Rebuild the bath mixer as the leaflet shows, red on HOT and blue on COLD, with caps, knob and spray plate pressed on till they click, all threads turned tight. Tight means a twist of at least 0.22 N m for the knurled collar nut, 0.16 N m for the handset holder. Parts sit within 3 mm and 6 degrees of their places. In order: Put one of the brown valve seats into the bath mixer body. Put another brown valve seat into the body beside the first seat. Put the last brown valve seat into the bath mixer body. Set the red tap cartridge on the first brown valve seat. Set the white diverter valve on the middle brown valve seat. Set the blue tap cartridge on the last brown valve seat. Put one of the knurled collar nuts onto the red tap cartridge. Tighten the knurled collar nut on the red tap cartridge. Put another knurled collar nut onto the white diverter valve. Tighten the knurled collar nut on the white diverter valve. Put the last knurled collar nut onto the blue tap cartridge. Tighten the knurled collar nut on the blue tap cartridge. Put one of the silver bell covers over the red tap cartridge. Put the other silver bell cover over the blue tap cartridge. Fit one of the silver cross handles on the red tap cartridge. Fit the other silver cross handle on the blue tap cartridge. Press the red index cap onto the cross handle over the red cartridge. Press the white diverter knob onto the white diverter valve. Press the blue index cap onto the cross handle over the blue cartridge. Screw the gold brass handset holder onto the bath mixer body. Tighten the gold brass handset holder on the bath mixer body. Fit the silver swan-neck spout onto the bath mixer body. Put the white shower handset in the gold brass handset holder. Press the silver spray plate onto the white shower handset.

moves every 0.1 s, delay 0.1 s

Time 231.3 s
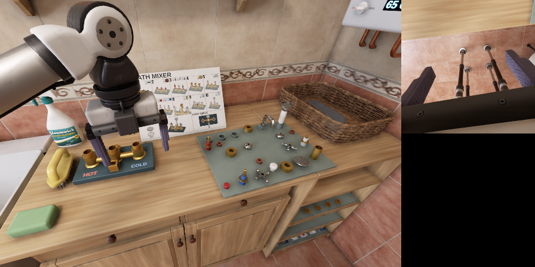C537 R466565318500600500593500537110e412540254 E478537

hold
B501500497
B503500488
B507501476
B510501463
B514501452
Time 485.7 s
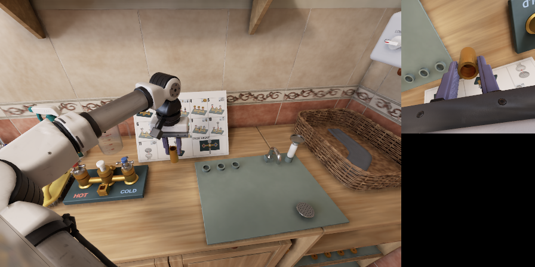C537 R468600361500600500400500498028e430550279 E528537

R441491510500492501500
R441493511500492501500
R441495511500492501500
R440497511500492500500
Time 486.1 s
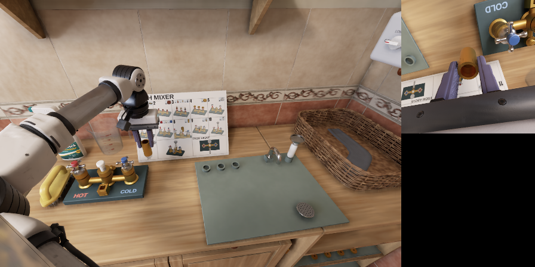C537 R447598365500600499401500488028e428551277 E528537

R441500511500492500500
R443505510500492501500
R447510510501493501500
R452519510501493501500
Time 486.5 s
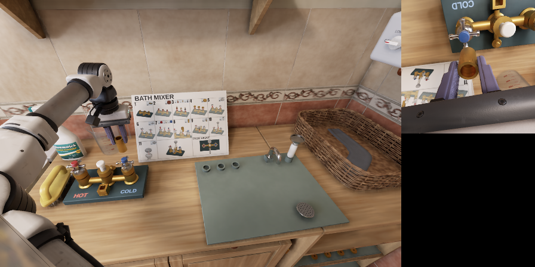C537 R424599369500600499403500477028e429554280 E528537

R459528508500494501500
R473538506500496501500
R487542504
R496539502
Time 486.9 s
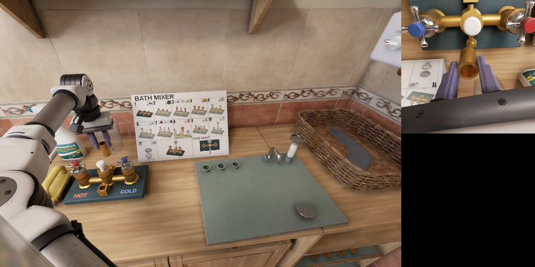C537 R409611372500600500405500470028e428562284 E528537

R499530500
R500517500
R501506500
hold
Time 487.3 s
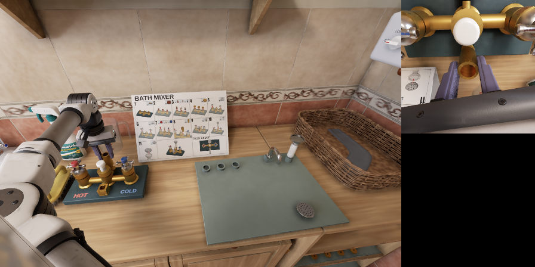C537 R409621372500600500405500470028e427566283 E528537

hold
R500499500
R500500500
R500502501
R500505501
R500506501
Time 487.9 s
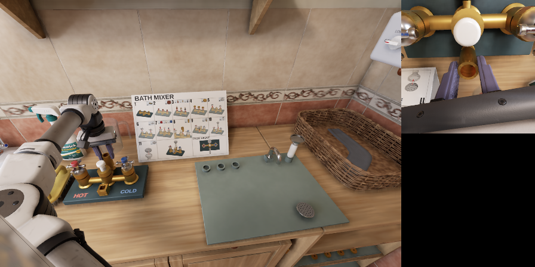C537 R409622372500600500405500470028e427566284 E528537

R499506500
R499505500
R500505500
R500505500
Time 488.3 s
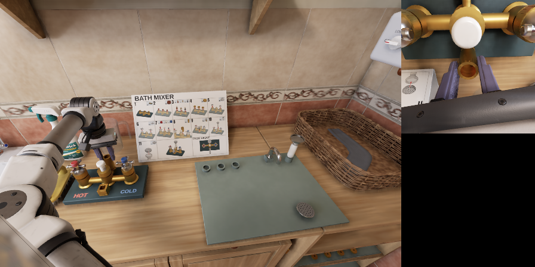C537 R409625372500600500405500470028e427567284 E528537

R500504500
hold
hold
R500500500500521500500
